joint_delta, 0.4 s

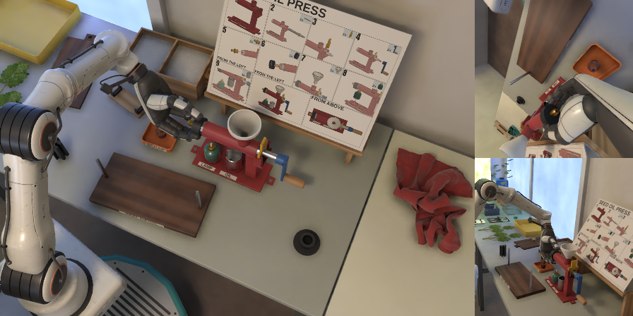R joints -25 30 93 -82 102 -97, 599 -17 155, 23 -97 0, -17 -4 -98, 47, tips 22 31 176, 33 99 178, 9 99 178, -14 57 92, -30 56 84. Torso joints 439. Base. Camera 127 -540 1307, 36 29 -89, 62 -78 0

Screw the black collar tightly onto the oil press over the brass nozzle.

R494450563511399656483t503540489i498481496m499479493r500500493l501502494 B500500500
